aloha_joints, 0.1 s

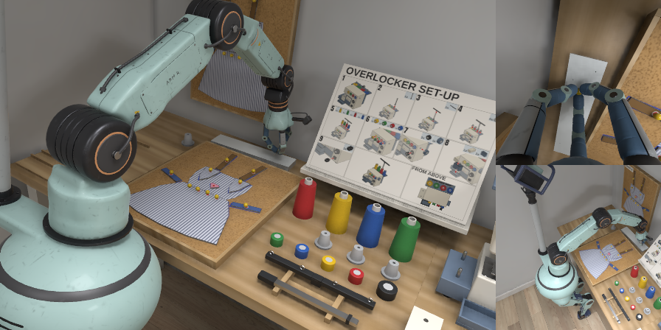R joints 6 48 71 -4 43 -166, 640 -82 30, 16 -8 -98, -94 28 -18, 6, tips 0 -10 146, 10 5 146, -9 6 146. Torso joints 262. Base. Camera -525 -574 668, 78 40 -49, 50 -86 9
[0.100, 0.841, 1.236, -0.070, 0.746, -2.902, 0.04, 0.000, -0.010, 0.146, 0.010, 0.005, 0.146, -0.009, 0.006, 0.146, 0.262, 0.000, 0.000, 0.000]

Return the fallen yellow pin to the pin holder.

[0.073, 0.766, 1.413, -0.234, 0.529, -2.707, 0.00, 0.000, -0.004, 0.143, 0.002, 0.000, 0.141, -0.001, 0.001, 0.142, 0.262, 0.000, 0.000, 0.000]
